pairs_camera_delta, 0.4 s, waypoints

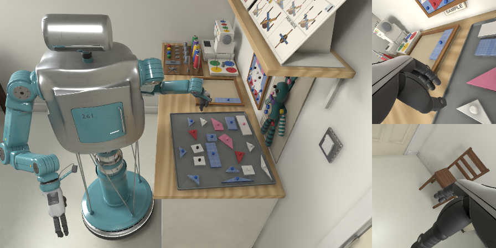R -454 353 971, -6 74 67, 32 65 -69, 96, tips 15 -12 123, 21 106 124, 4 106 125. L 99 -97 1476, -5 74 67, -45 58 -67, 27, tips 15 -26 125, 24 -68 125, 6 -68 126. Base. Camera 986, 6 -74 -67

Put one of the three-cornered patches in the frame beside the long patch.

R: position x=+0 y=+0 z=+0 | L: position x=-49 y=+39 z=-28 rotation rx=+0.8 ry=-14.7 rz=-13.0 grip=+1 thumb thumb_x=+0 thumb_y=+0 thumb_z=+0 index index_x=+0 index_y=+0 index_z=+0 middle middle_x=+0 middle_y=+0 middle_z=+0 | base forward=+0 left=+0 turn_left=+0.0
